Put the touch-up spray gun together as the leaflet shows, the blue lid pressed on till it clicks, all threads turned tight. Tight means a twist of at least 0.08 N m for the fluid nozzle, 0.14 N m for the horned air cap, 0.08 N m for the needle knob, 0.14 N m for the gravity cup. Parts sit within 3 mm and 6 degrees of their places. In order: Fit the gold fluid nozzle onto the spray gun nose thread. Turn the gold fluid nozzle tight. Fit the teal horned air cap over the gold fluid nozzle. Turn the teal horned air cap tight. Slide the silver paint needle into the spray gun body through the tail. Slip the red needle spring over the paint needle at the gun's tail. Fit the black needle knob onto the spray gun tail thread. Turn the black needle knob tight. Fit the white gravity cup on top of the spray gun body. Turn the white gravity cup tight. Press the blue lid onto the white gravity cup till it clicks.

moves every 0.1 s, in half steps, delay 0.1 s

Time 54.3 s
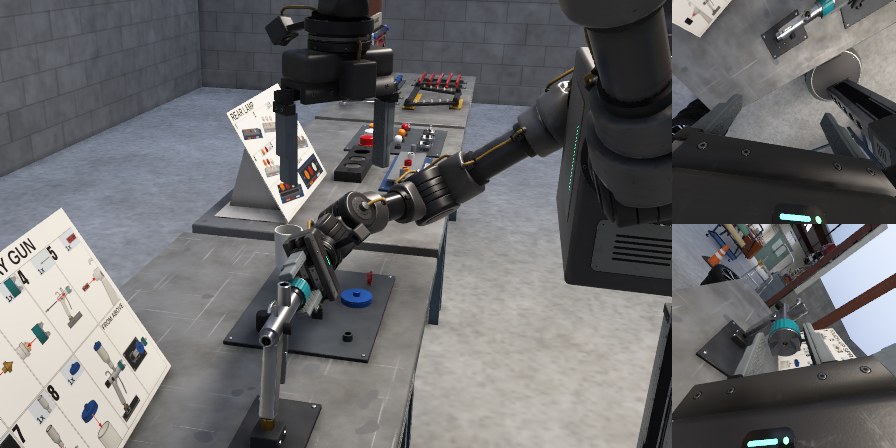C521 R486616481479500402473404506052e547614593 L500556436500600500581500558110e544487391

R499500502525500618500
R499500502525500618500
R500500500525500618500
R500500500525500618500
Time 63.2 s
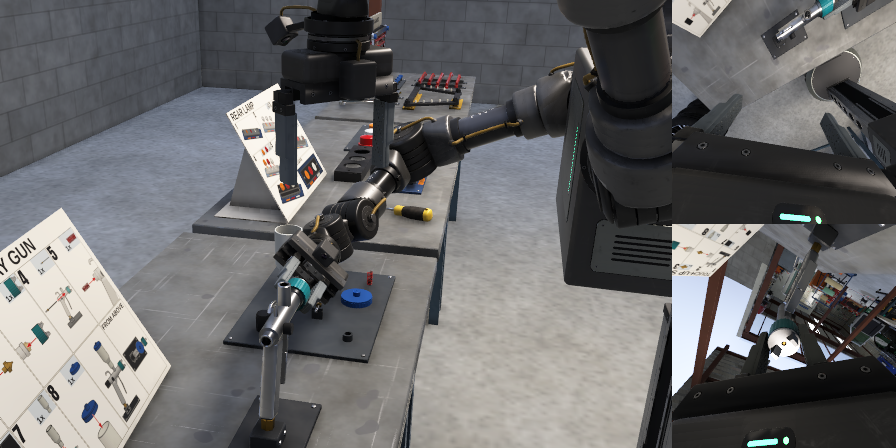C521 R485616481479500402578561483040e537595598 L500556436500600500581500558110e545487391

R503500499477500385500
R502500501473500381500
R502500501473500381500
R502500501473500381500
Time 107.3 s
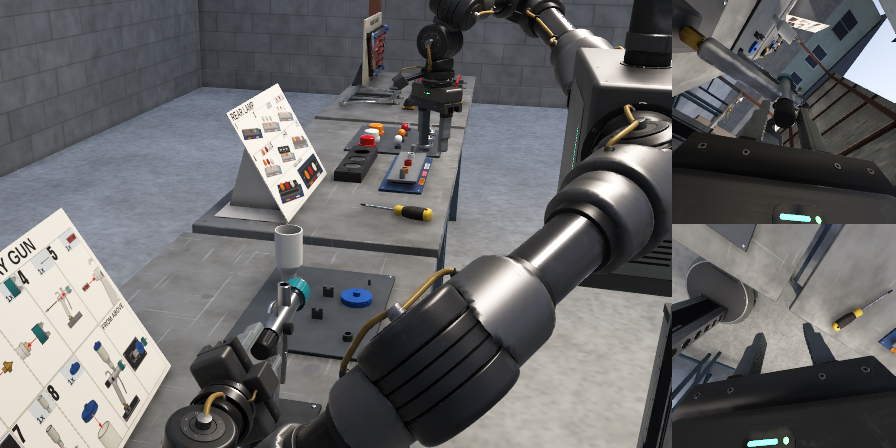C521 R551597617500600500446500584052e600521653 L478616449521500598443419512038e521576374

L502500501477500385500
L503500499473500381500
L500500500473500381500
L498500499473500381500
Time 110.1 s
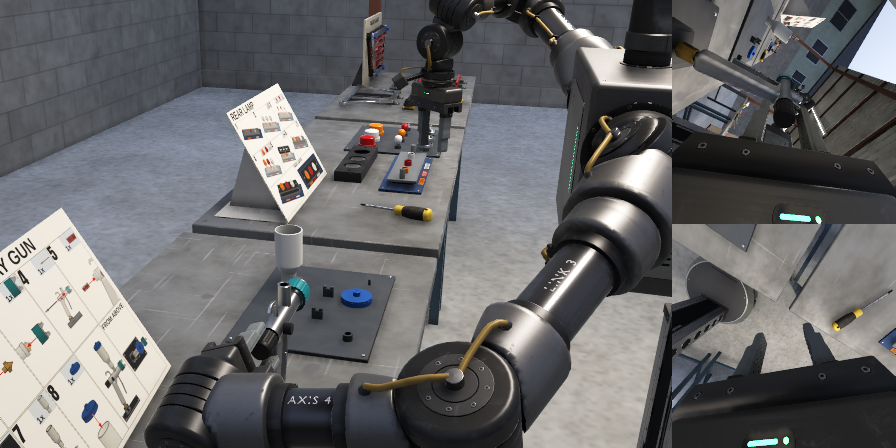C521 R551597617500600500446500584052e600521653 L479616449521500598459409508035e527590375

hold
L500500500504500508500
L500500500512500549500
L500500500519500592500
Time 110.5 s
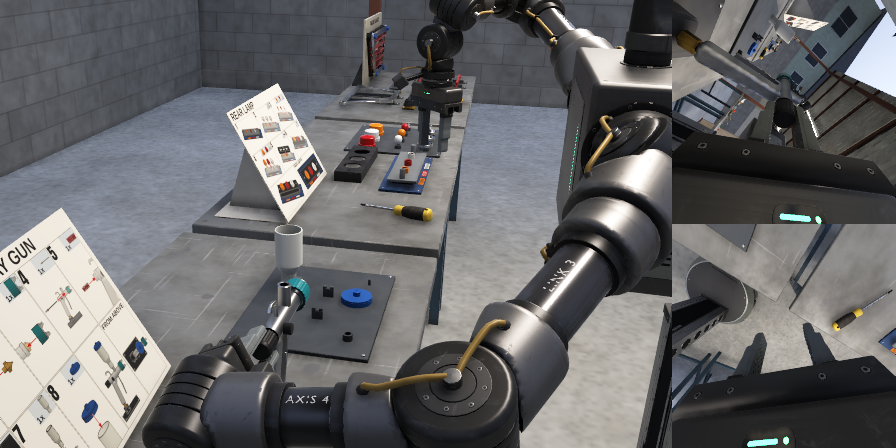C521 R551597617500600500446500584052e600521653 L479616449521500598468405507027e527590375

L500500500524500613500
L500500500525500618500
L500500500526500620500
L500500500526500620500
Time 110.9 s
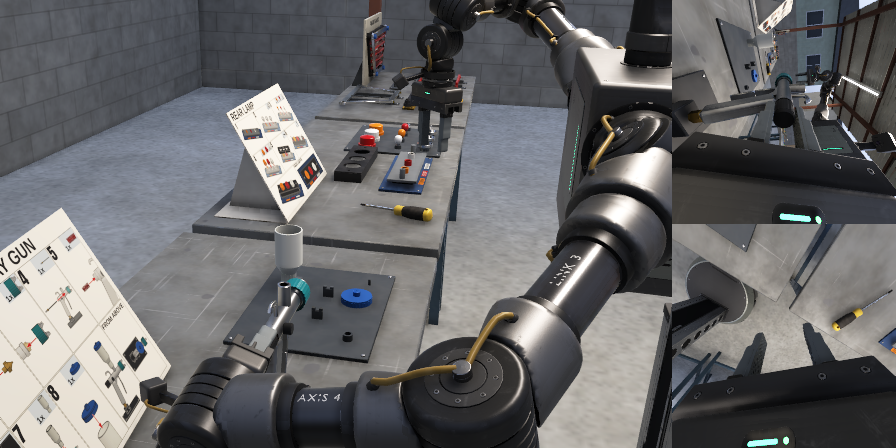C521 R551597617500600500446500584052e600521653 L479616449521500598550414489026e529586371

L500502500526500620500
L500502500527500619500
L500502500527500619500
L500502500527500619500
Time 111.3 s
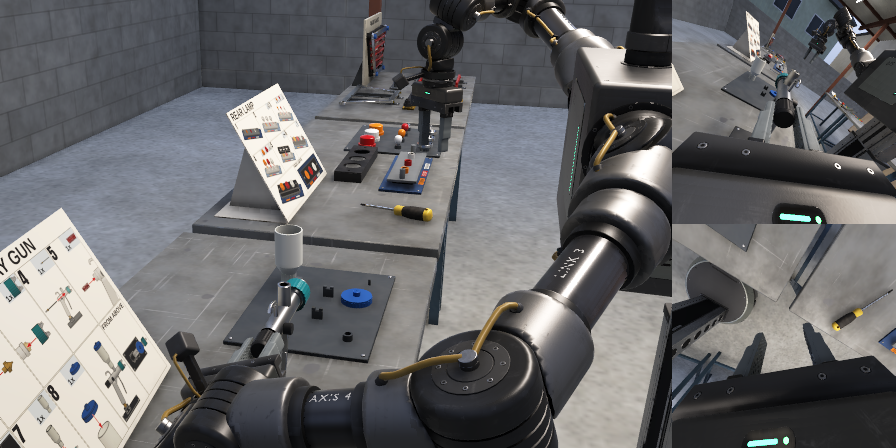C521 R551597617500600500446500584052e600521653 L479616449521500598595477480026e530584369

L500502500525500616500
L500502500525500616500
L500502500525500618500
L500502500526500620500
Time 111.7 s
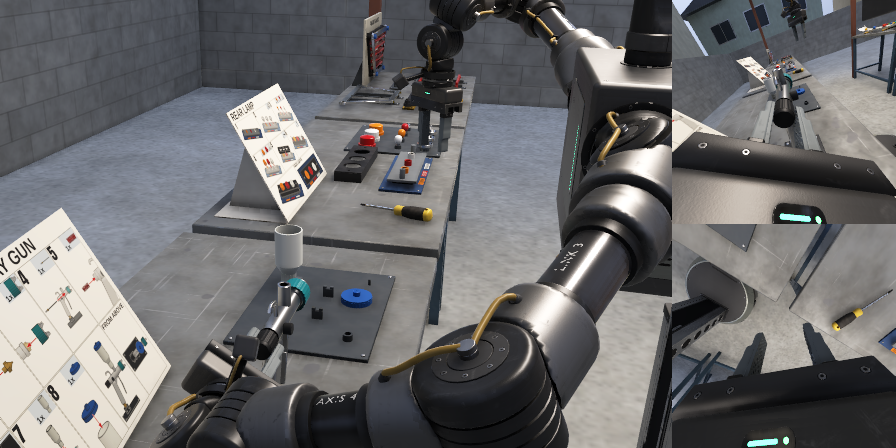C521 R551597617500600500446500584052e600521653 L479616449521500598577561483026e530581368

L498502499527500619500
L498502499525500616500
L498502499525500616500
L498500499527500619500e487486506
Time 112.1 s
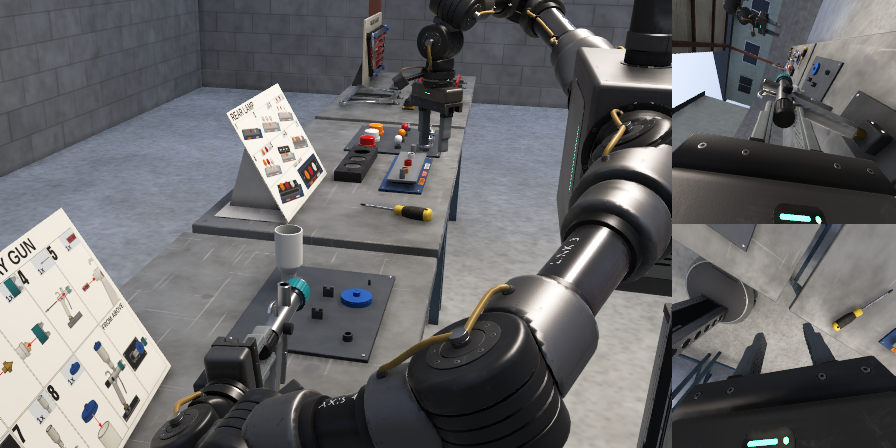C521 R551597617500600500446500584052e600521653 L479616449521500598501600500026e530579368

L498500499527500619500
L498500499525500618500
L498500499527500619500
L498500499527500619500
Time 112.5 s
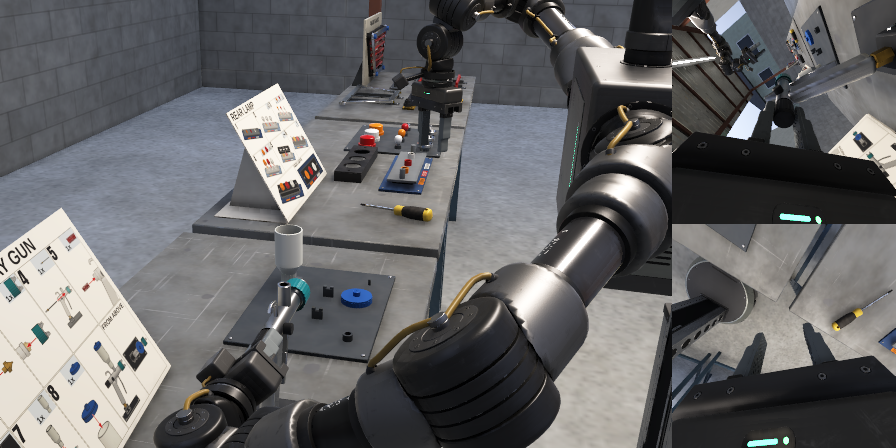C521 R551597617500600500446500584052e600521653 L479616449521500598418554518026e527576369

L498500499525500616500
L498500499527500619500
L498500499527500619500
L498500499527500619500
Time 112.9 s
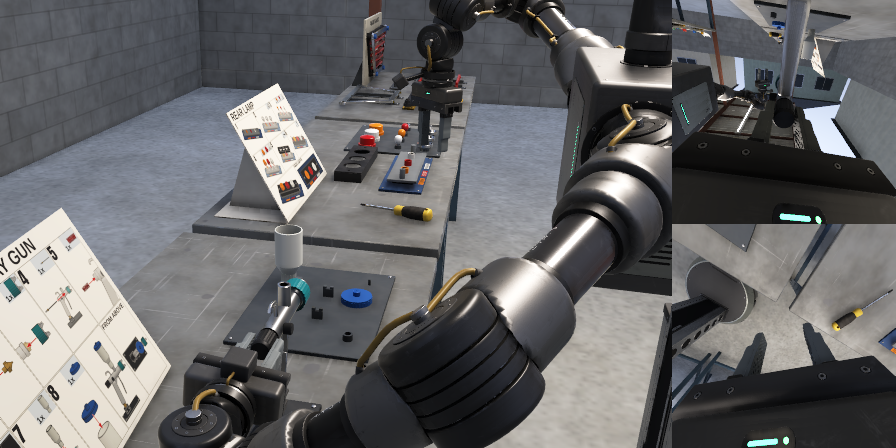C521 R551597617500600500446500584052e600521653 L479616449521500598407468520026e524576372

L501500498527500619500
L501500498524500609500
L501500498516500568500
L501500498506500524500
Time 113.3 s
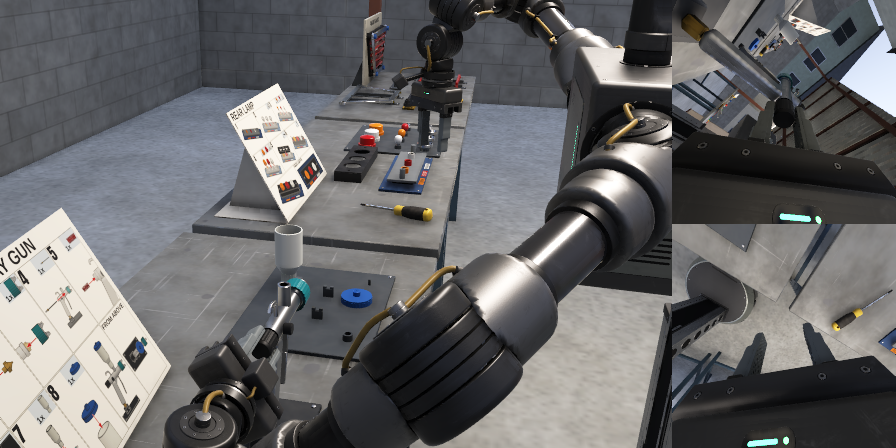C521 R551597617500600500446500584052e600521653 L479616449521500598454412510026e521576375

hold
hold
L501500498501500498512
hold
hold
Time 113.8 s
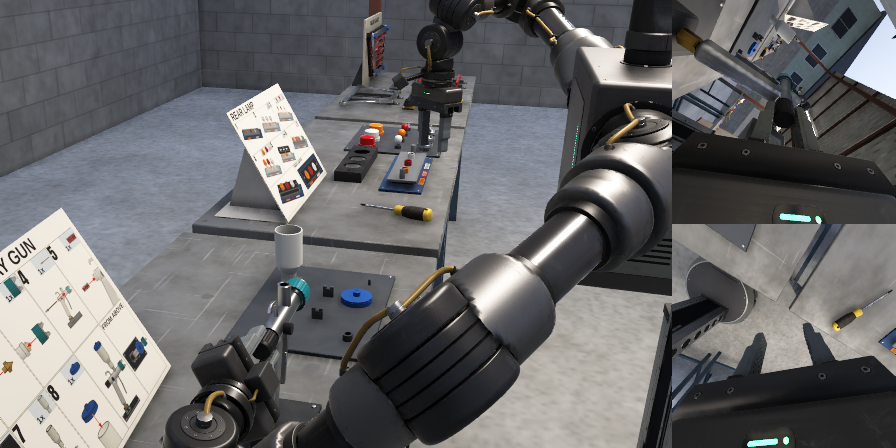C521 R551597617500600500446500584052e600521653 L479616449521500598456411509037e521577375

L500500500
L499500502493502474500
L499500502482502427500
L500500500478500394500
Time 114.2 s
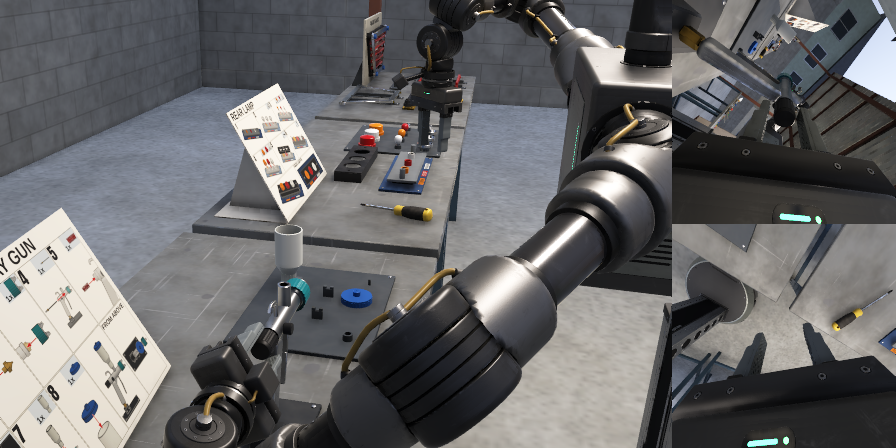C521 R551597617500600500446500584052e600521653 L478616449522500598443419513038e522576374

L503500499475500382500
L501500498473500381500
L500500500473500381500
L500500500475500384500
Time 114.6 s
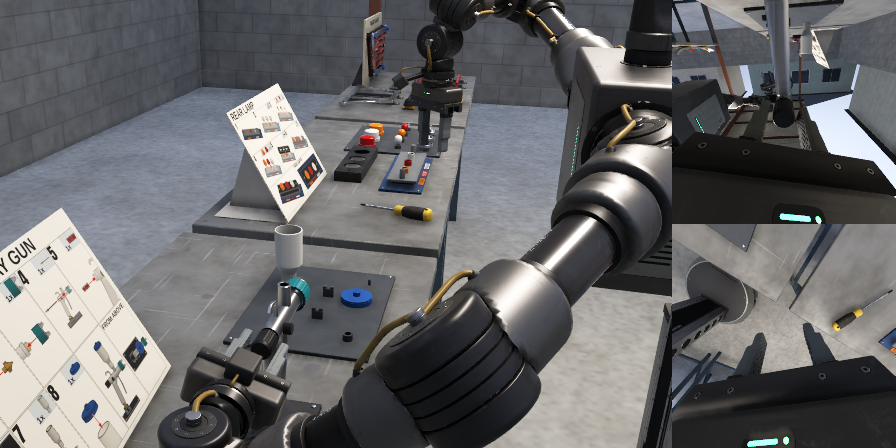C521 R551597617500600500446500584052e600521653 L479616449522500598404483521038e525576371

L502500501475500384500
L500500500473500381500
L500500500473500381500
L500498500473500381500
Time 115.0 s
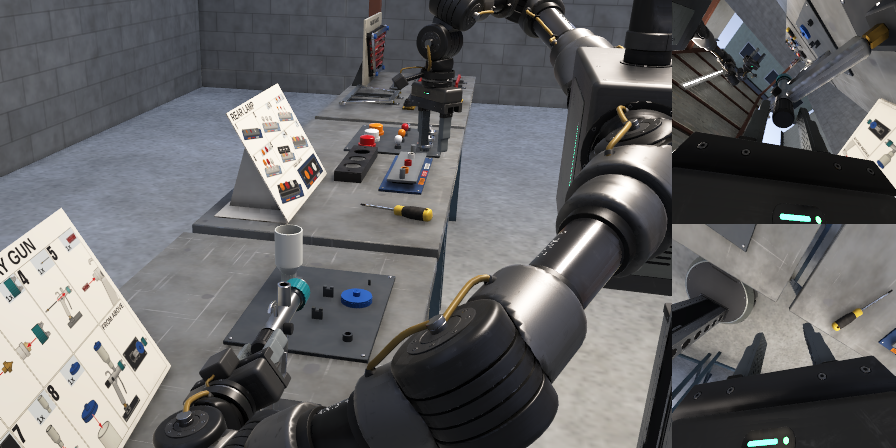C521 R551597617500600500446500584052e600521653 L479616449521500598426566516038e527577369

L500500500473500381500
L500500500473500381500
L500500500473500381500
L500500500475500384500
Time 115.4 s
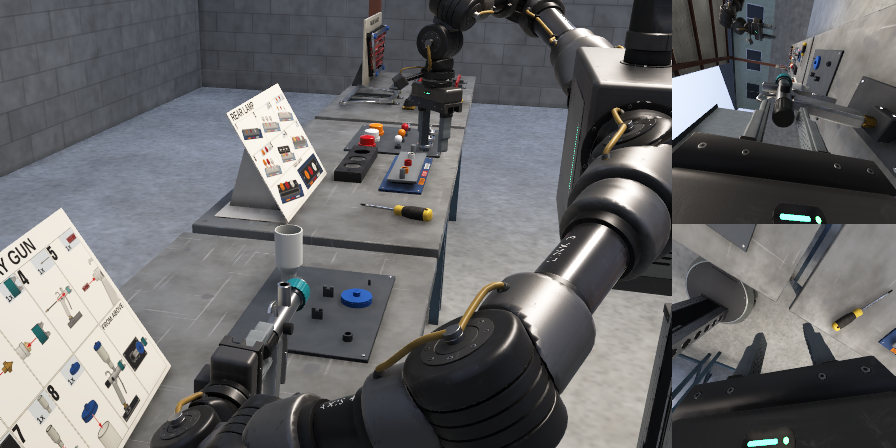C521 R551597617500600500446500584052e600521653 L479616449521500598516599497038e530579368

L500500500475500384500
L499500502473502381500
L499498502473502381500
L500500500475500382500
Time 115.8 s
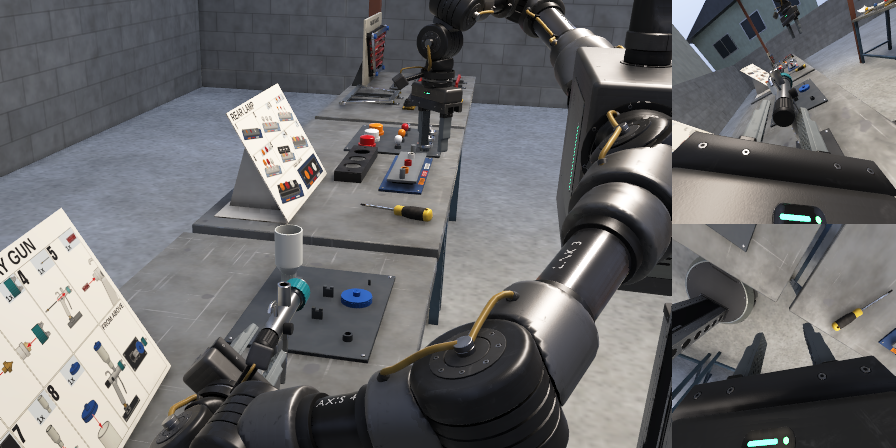C521 R551597617500600500446500584052e600521653 L479616449522500598585549481038e530582368

L500500500475500384500
L502500501475500384500e499508502
L502498501473500381500
L500500500473502381500
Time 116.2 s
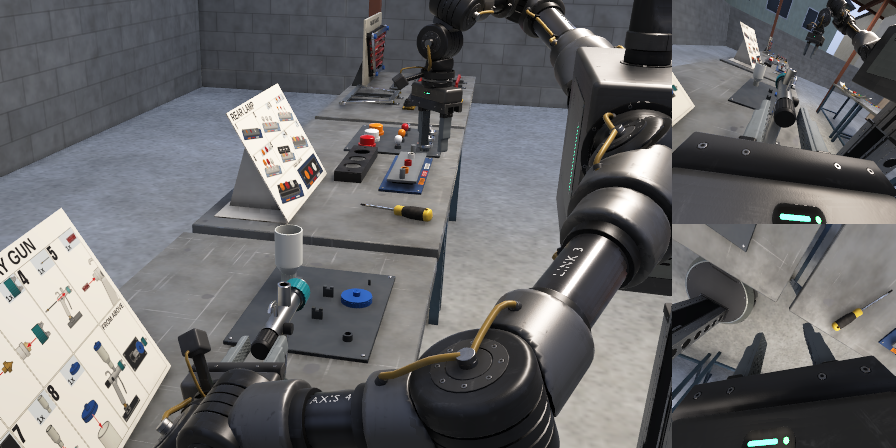C521 R551597617500600500446500584052e600521653 L479616449521500598591463481038e530584369

L500500500475502382500
L499500502475500382500
L500500500473500381500
L502500501473500381500
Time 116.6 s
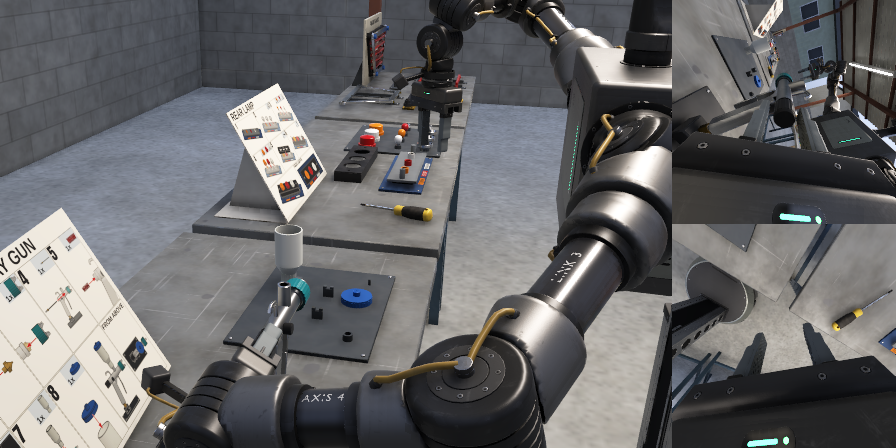C521 R551597617500600500446500584052e600521653 L479616449521500598539408491038e529587371

L500498500475500382500
L502500501481502408462
L502500501491502456500
hold
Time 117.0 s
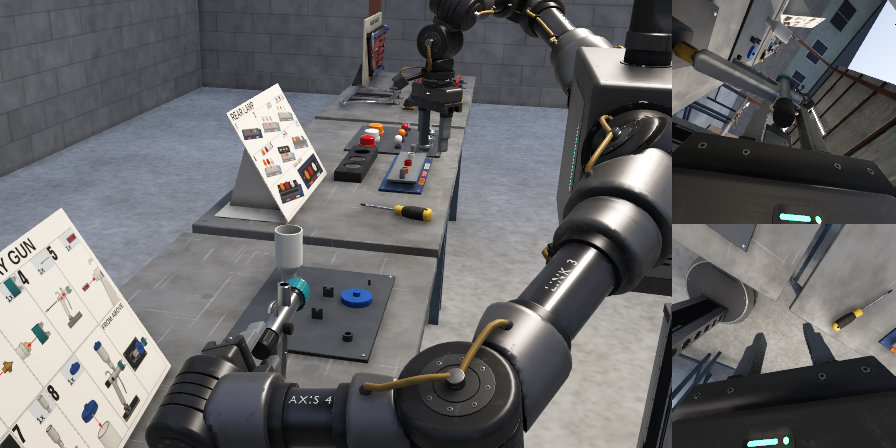C521 R551597617500600500446500584052e600521653 L479616449521500598456411509031e526590375

L502500501500500500500
hold
hold
L500500500505500527500
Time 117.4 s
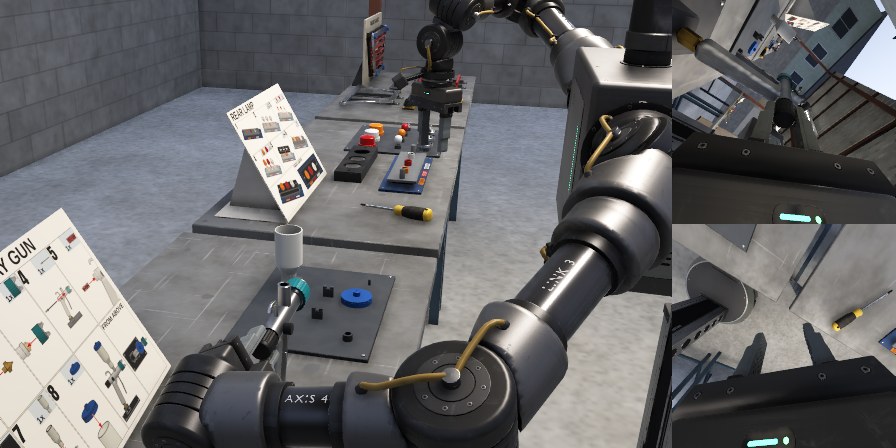C521 R551597617500600500446500584052e600521653 L479616449521500598455411510026e526590375

L500500500515500574500
L500500500522500606500
L502500501525500616500
L502500501527500619500
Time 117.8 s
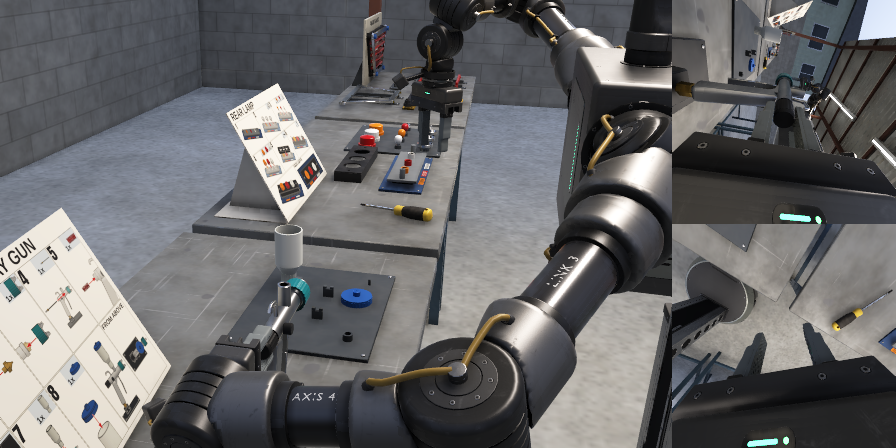C521 R551597617500600500446500584052e600521653 L479616449521500598520402496026e528588372

L502500501527500619500
L500502500527500619500
L500502500527500619500
L500502500527500619500
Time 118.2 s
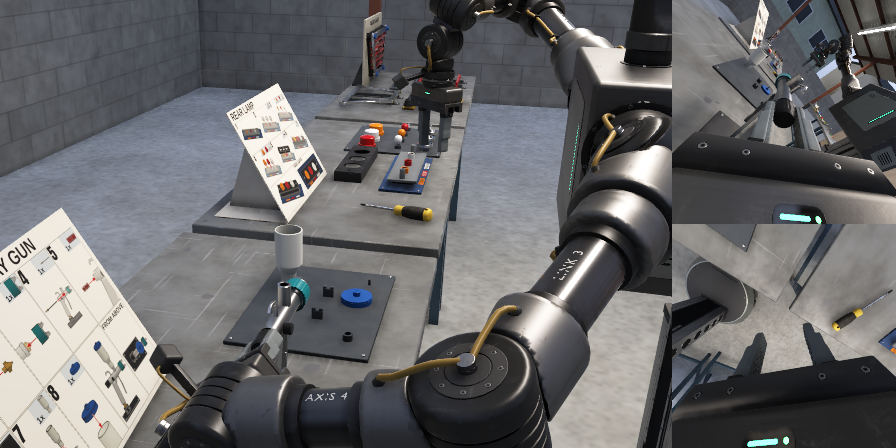C521 R551597617500600500446500584052e600521653 L479616449521500598588456481026e530584370

L500502500525500618500
L500502500527500619500
L500502500525500618500
L500502500525500618500
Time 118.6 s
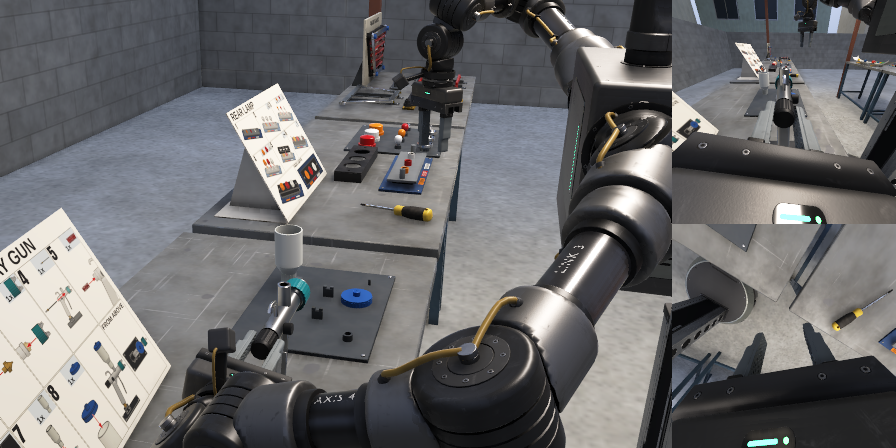C521 R551597617500600500446500584052e600521653 L479616449521500598589542481026e530582368

L500502500527500619500
L500502500527500619500
L498502499526500620500
L498502499525500618500
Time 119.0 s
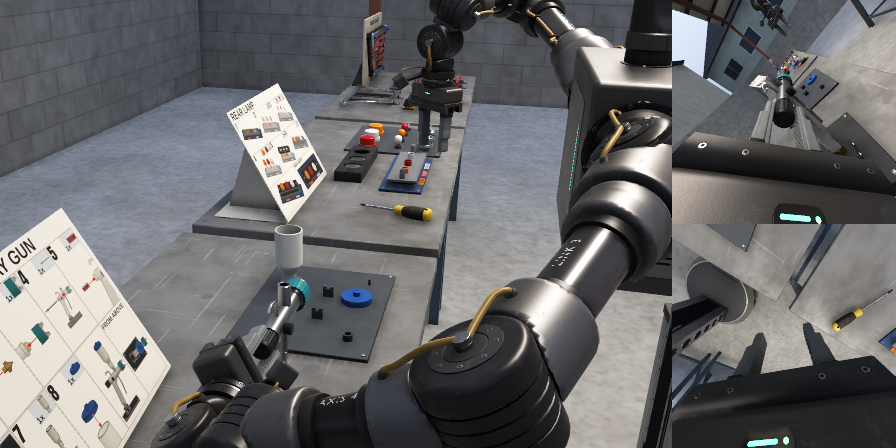C521 R551597617500600500446500584052e600521653 L479616449521500598523597495026e530579368

L498502499525500618500
L498500499527500619500
L498500499527500617500e487492506
L498500499527500619500
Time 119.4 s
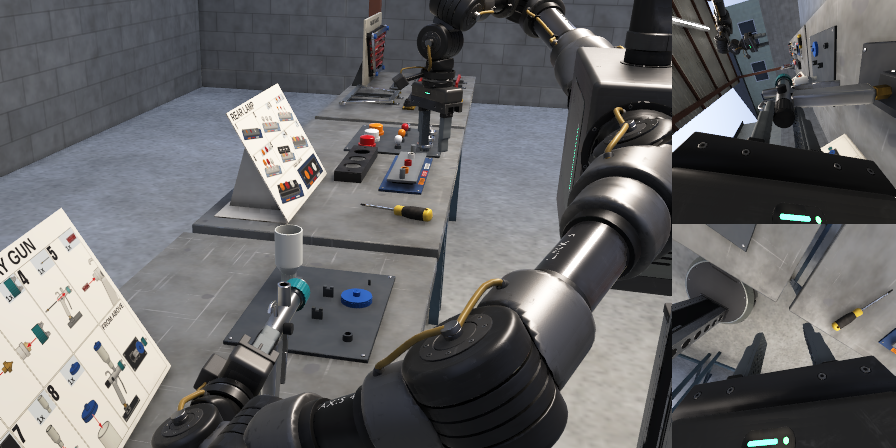C521 R551597617500600500446500584052e600521653 L479616449521500598440579513026e528577368

L498500499527500619500
L498500499527500619500
L498500499527500619500
L500500500527500619500
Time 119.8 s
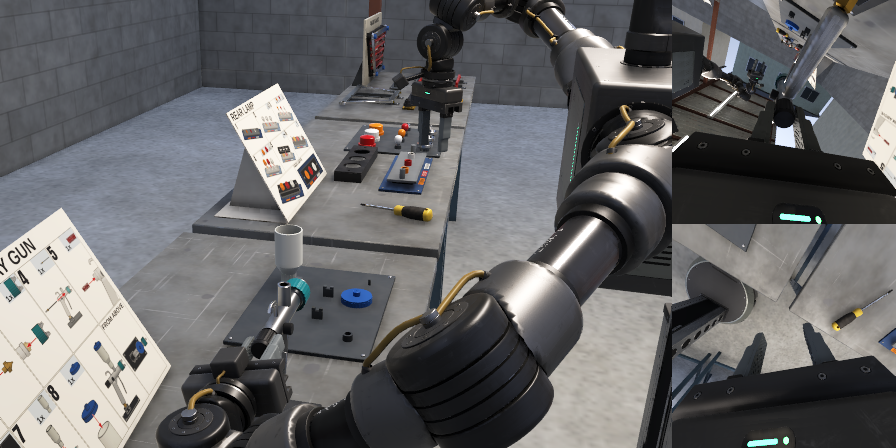C521 R551597617500600500446500584052e600521653 L479616449521500598402502521026e526576370

L500500500527500619500
L500500500527502619500
L500500500527500619500
L501500498519500592500
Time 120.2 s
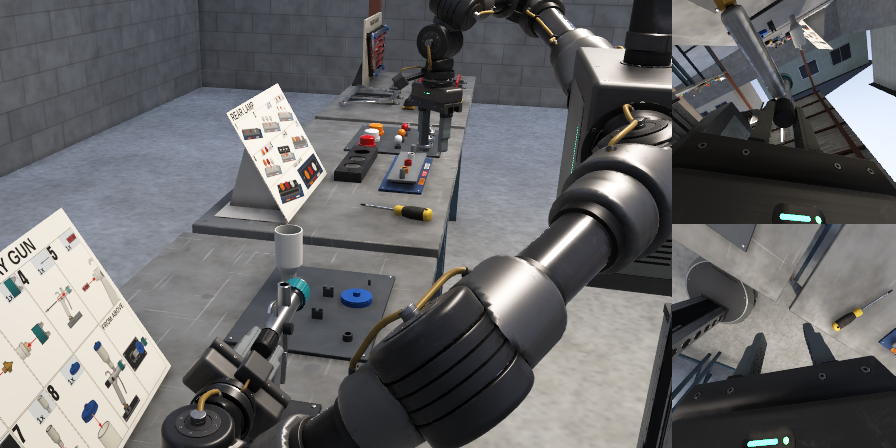C521 R551597617500600500446500584052e600521653 L479616449521500598438423513026e522576373

L501500498510500548500
hold
hold
L501500498500502500511
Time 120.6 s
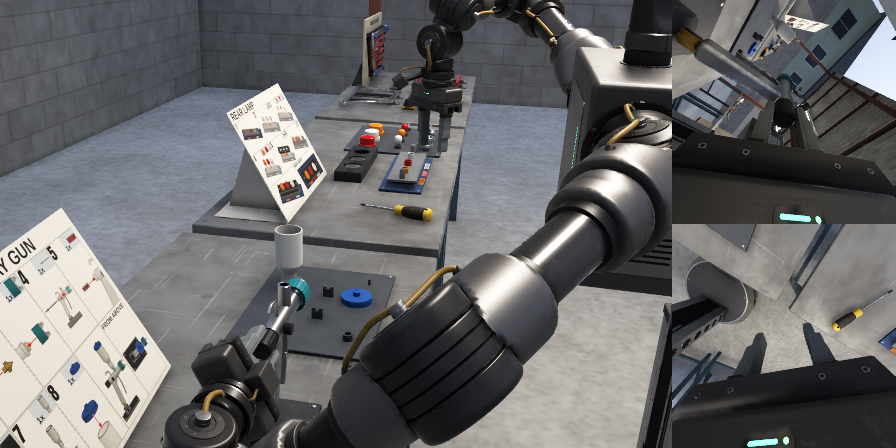C521 R551597617500600500446500584052e600521653 L479616449521500598455411510027e521576374

hold
hold
L500500500
L500500500499500497500
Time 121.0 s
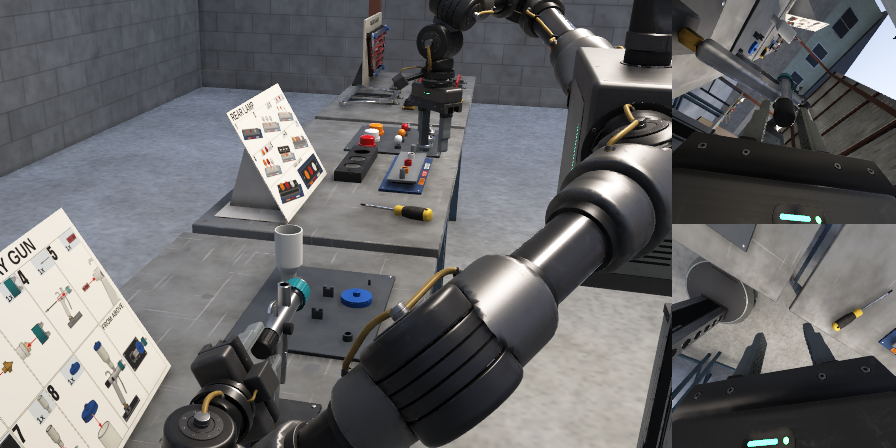C521 R551597617500600500446500584052e600521653 L479616449521500598455411510038e521576374

L498500493493500489500
L496502482484498475500
L492504465469496452500
L491502456456492435540
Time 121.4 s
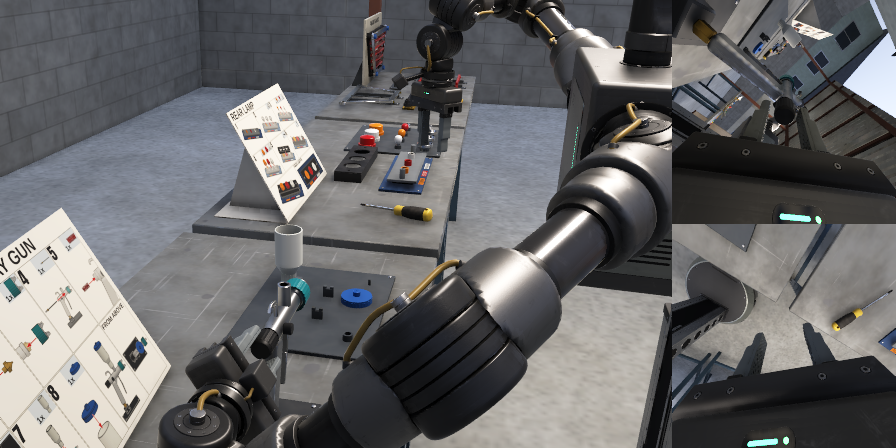C521 R551597617500600500446500584052e600521653 L478617446521505598443419517038e522574373

L495494475454488434540
L500486500458486442540
L502480522459486449534
L507470545458482452500e517430489
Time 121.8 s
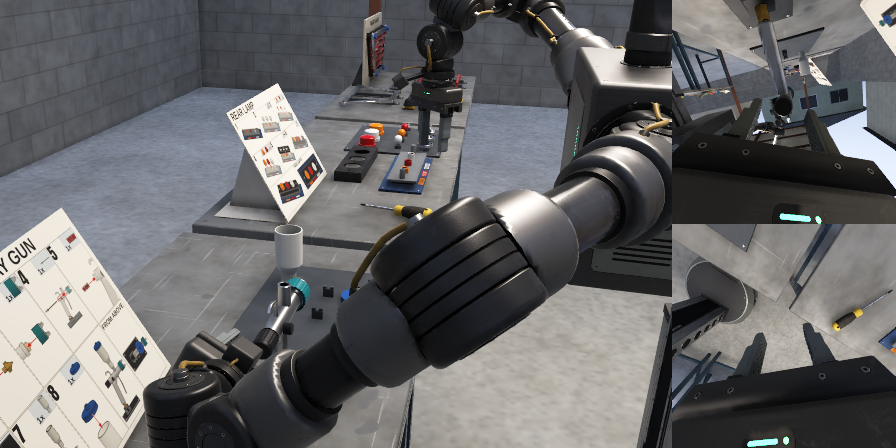C521 R551597617500600500446500584052e600521653 L477615442520527594412462529067e523556370

L512460564454478451500e512442496
L518456579450474450500e499450508
L515452591445466448500e483460523
L507454601442458449500e463464542
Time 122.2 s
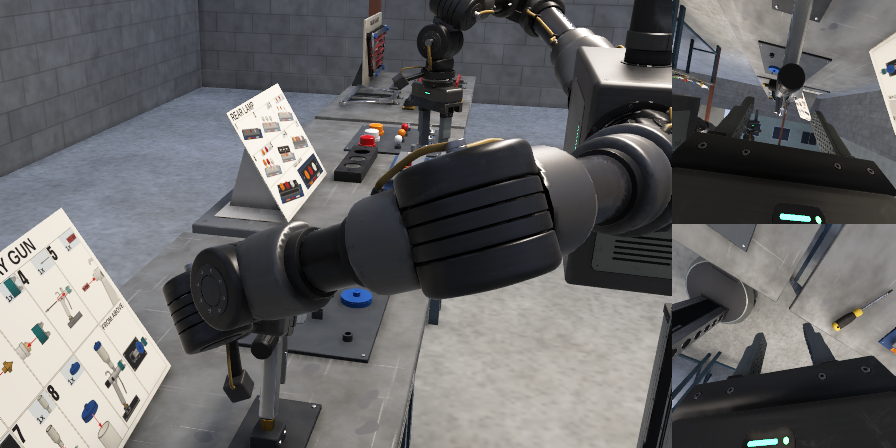C521 R551596617500600500446500584052e599521653 L480605460517554583402511514080e523542371

L500462604443454451500e442456570
L488480607445448454500e428440603
L479502609446442456500
L472520609449438464500
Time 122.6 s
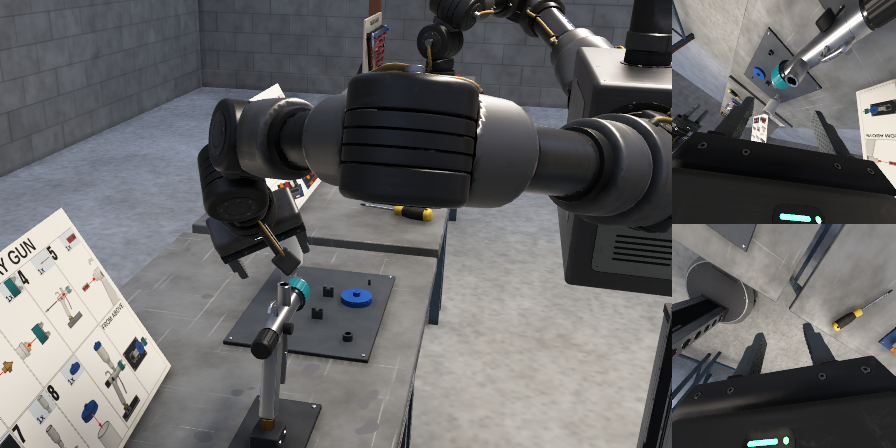C521 R551597617500600500446500584052e600521653 L479600480514576564411538474080e513534384

L470530610450436469500
L471534607450432473500
L471534607452430480500
L469534606454428487500
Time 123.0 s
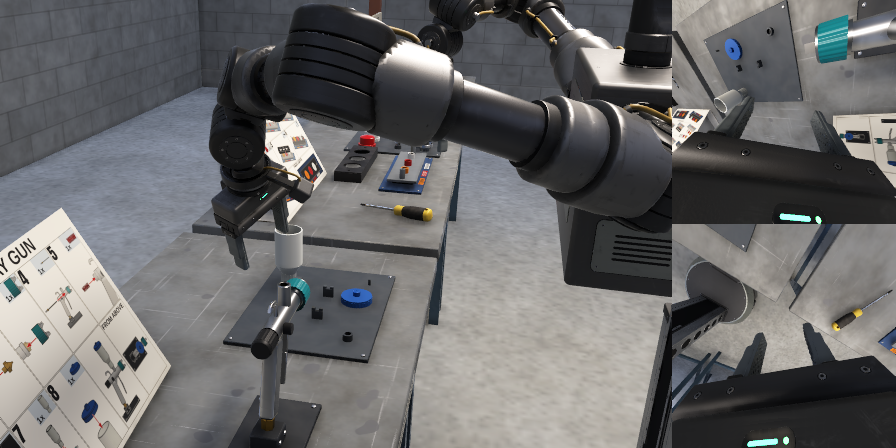C521 R551597617500600500446500584052e600521653 L472607506507594533451533419080e497525429

L467532605454428492500
L474528593461434496500
L480522578468444501500
L482516553478460502500
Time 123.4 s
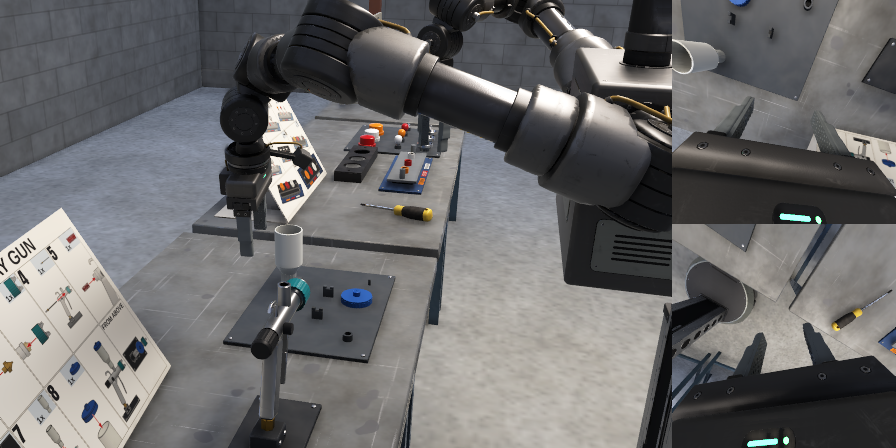C521 R551597617500600500446500584052e600521653 L467613524502600509492509401080e499527462

L488508532486474503500
L493504514493486502500
hold
hold
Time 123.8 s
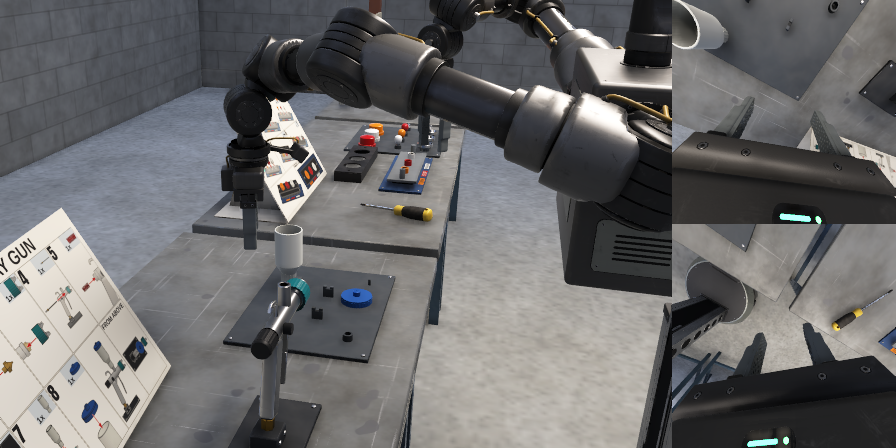C521 R551597617500600500446500584052e600521653 L465615531500600500509500400080e505532484

hold
hold
B500500494
B500500480
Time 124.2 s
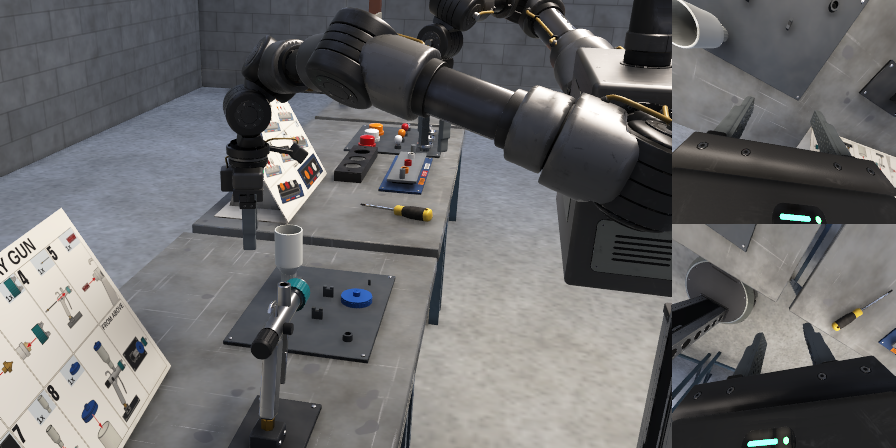C521 R551597617500600500446500584052e600521653 L465615531500600500509500400080e505532484

R502500501 L501500503 B500500462
B500500447
L504498506 B500500440
R506500502 L503498503 B500500440
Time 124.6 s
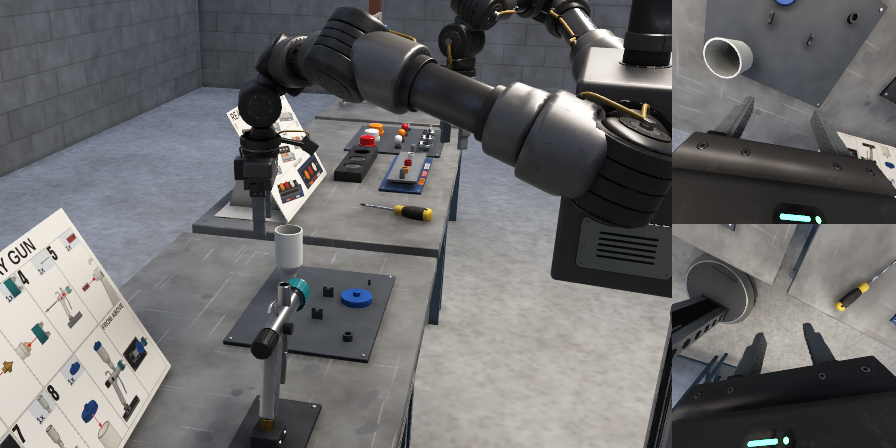C521 R569597626500600500459500591052e623521654 L471615554500600500494500400080e504533501

B500500449
B500500463
R495498496 B500500481
L495500496
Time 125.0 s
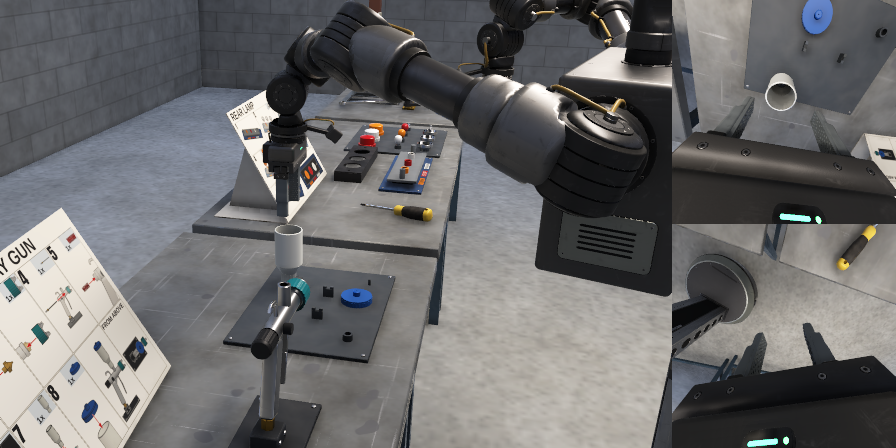C521 R585597631499600500470500595052e641521653 L479614571500600500482500402080e506533515

R494500498
L497500497
L501500498
hold
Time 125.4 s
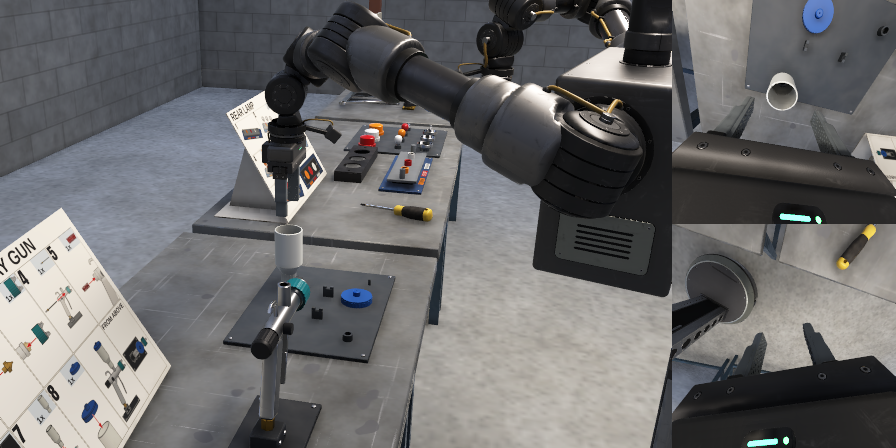C521 R584597631500600500470500595052e640521653 L478615570500600500482500402080e505532514

hold
hold
L500508500
L500516500
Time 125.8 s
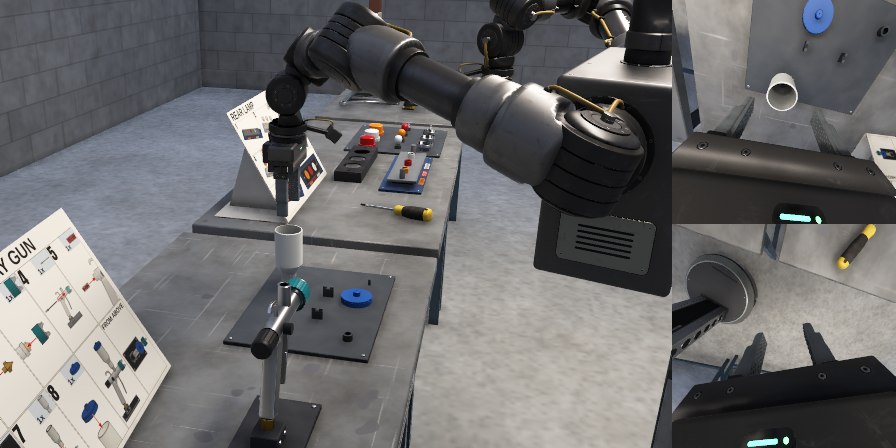C521 R584597631500600500470500595052e640521653 L478615570500600500482500402080e505532514

L499526502
L499534502
L501538503
L499538502
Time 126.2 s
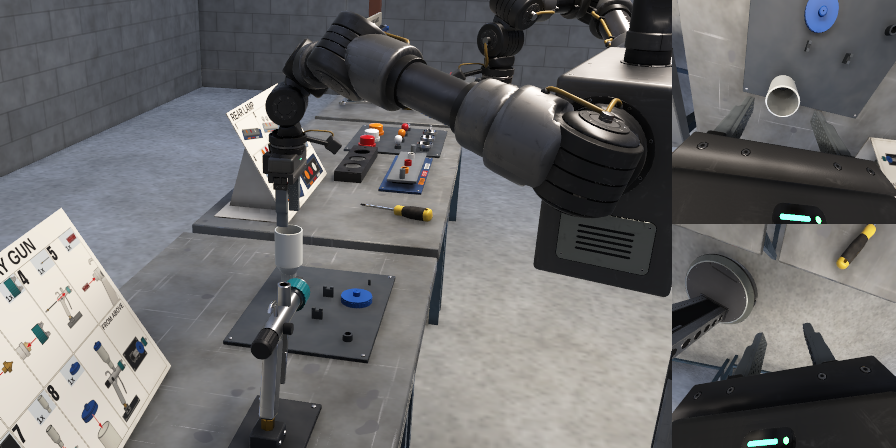C521 R584597631500600500470500595052e640521653 L478621570500600500482500402080e505536515

L499540502
L502540501
L502538501
L500536500
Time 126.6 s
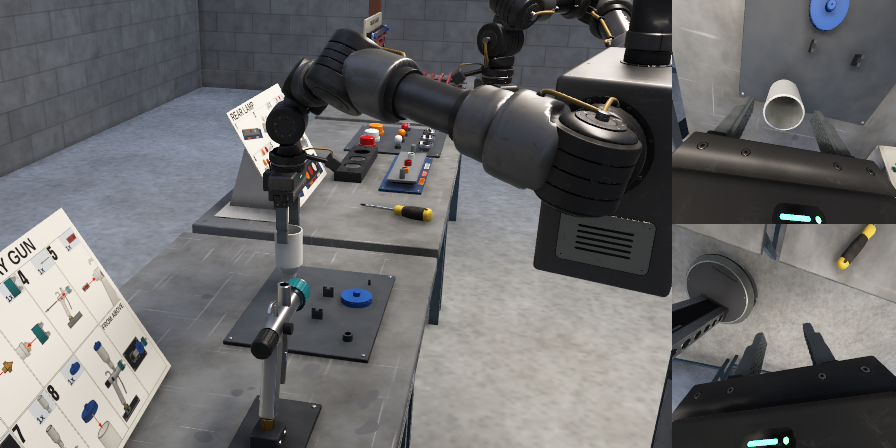C521 R584597631500600500470500595052e640521653 L478630571500600500482500402080e504543516

L500536500
L500532500
L501522498
L501512498
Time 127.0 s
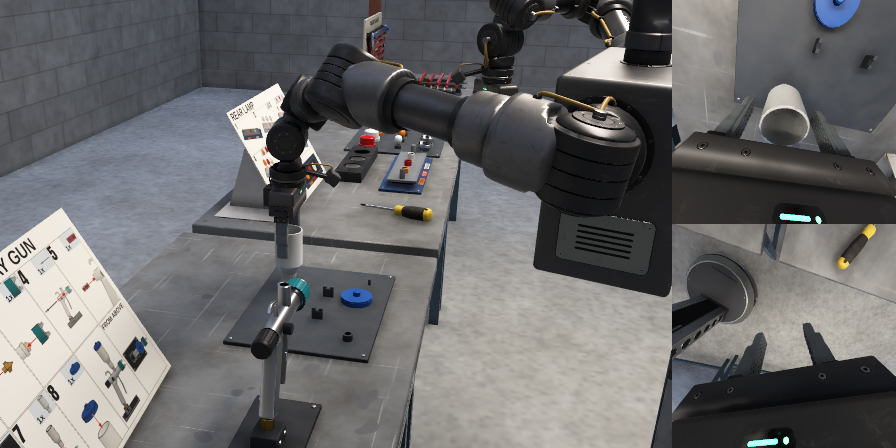C521 R584597631500600500470500595052e640521653 L478637571500600500482500402080e504547516

L500504500
L500502500
hold
L500500500500500500492
hold
